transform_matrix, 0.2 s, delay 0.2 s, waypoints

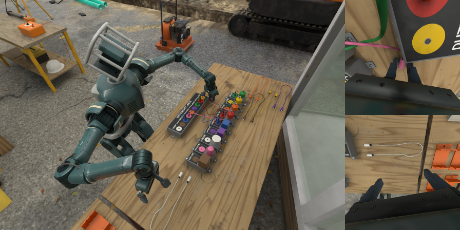R 399 -442 235, 0 0 -100, 0 -100 0, 110. L 522 387 14, 14 18 -97, -76 65 2, 25. Base. Camera 607 -685 988, -24 63 -74, 95 31 -4
right matrix: 1.000 0.000 0.001 0.399 0.000 -1.000 0.001 -0.442 0.001 -0.001 -1.000 0.235; gripper: 0.110
left matrix: -0.638 -0.758 0.136 0.522 -0.735 0.653 0.182 0.387 -0.227 0.016 -0.974 0.014; gripper: 0.025
base: 0.000 0.000 0.000

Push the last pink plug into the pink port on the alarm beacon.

right matrix: 1.000 0.000 0.000 0.399 0.000 -1.000 0.000 -0.442 0.000 0.000 -1.000 0.235
left matrix: -0.639 -0.757 0.135 0.520 -0.735 0.653 0.182 0.386 -0.226 0.017 -0.974 0.013; gripper: 0.000
base: 0.000 0.000 -0.001
